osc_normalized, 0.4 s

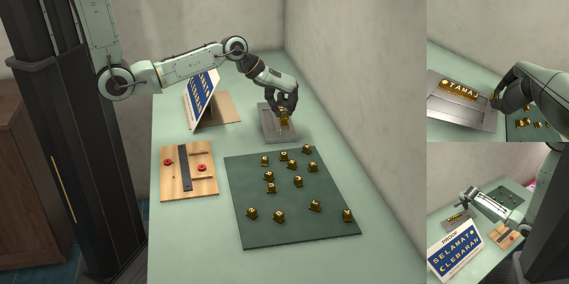R 437 323 85, 9 3 -100, 93 35 10, 5, tips 20 39 148, 22 72 150, 9 54 76, -14 52 68. Base. Camera 847 -740 757, -45 70 -56, 87 49 -8

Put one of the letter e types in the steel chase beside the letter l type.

[-0.035, 0.122, -0.105, 0.014, -0.009, 0.125, 1.00, 0.000, 0.000, 0.000, 0.000, 0.000, 0.000, 0.000, 0.000, 0.000, 0.000, 0.000, 0.000, 0.000, 0.000, 0.000]
